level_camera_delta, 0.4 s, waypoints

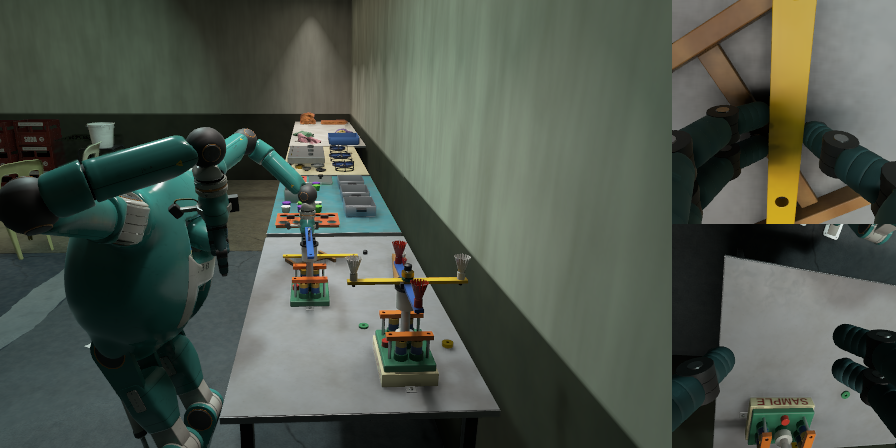R -228 369 978, 2 98 21, -28 -20 94, 60, tips 0 -39 145, 12 37 147, -12 38 146. L -105 681 1845, -2 100 1, -4 -1 100, 18, tips 0 19 145, 12 -16 147, -12 -16 147. Base. Camera 1506, 0 29 96, 100 -1 0

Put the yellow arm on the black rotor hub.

R500500500500500500501t500500500i500500500m500500500 L500498501500500500482t500479491i500516493m500517493 B500500500
